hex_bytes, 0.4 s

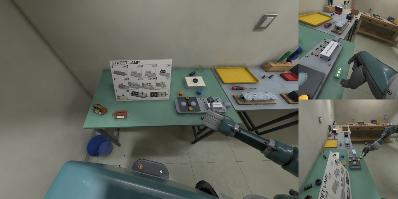R 390 598 265, 1 93 38, 100 0 -2, 38, tips 15 10 124, 15 83 125, 6 44 74, -10 40 66, -21 39 60. Base. Camera 1511, 0 82 57, 100 0 0

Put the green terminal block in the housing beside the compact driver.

83B7F38D37F58007DC9A8800800800800800800800800800800800800800800800800800800
